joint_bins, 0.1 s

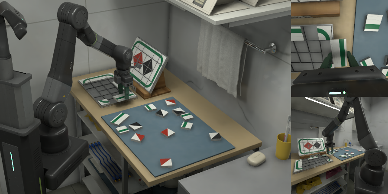R joints 12 31 96 0 53 20, 475 -154 62, 0 0 -100, -53 -85 0, 48. Torso joints 347. Base. Camera -1330 -1089 1215, 79 36 -50, 42 -91 2

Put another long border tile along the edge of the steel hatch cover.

122 129 129 127 125 139 87 128 128 128 128
